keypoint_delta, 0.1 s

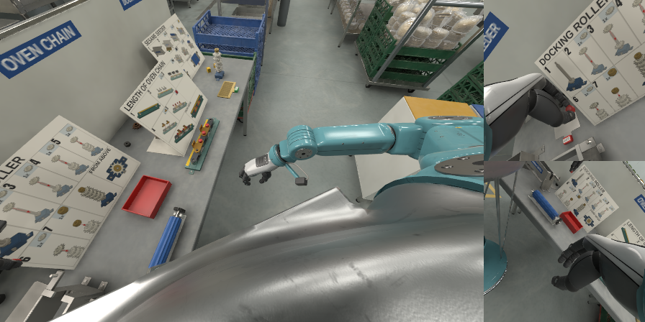R 46 516 241, 0 100 0, -100 0 1, 30, tips 15 24 124, 24 69 126, 6 69 125. L -543 443 -4, 0 100 0, 99 0 -12, 5, tips 16 -33 124, 16 -60 126, 7 -45 63. Base. Camera 642, 0 85 53, 100 0 0

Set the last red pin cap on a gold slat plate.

R500500500504500500495500500t501501500i500500500m500500500 L531504549495499498506499503t501489497i501510497m500500500
